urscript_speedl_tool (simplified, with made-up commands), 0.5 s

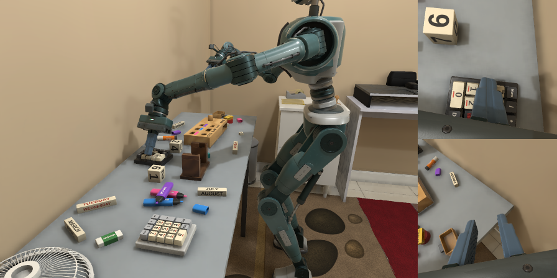R -10 217 1631, -56 64 -52, -68 0 74, 29. L -206 377 894, -21 86 -47, -91 1 41, 0. Base. Camera 426, 0 35 94, 100 0 0

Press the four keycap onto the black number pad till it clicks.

right: speedl(in_tool([0.000, 0.000, 0.000, 0.00, 0.00, 0.00]), a=5)
right: rq_move(188)
left: speedl(in_tool([-0.015, 0.001, 0.026, -0.01, 0.00, 0.00]), a=5)
left: rq_move(255)
set_base([0.000, 0.000, 0.000])
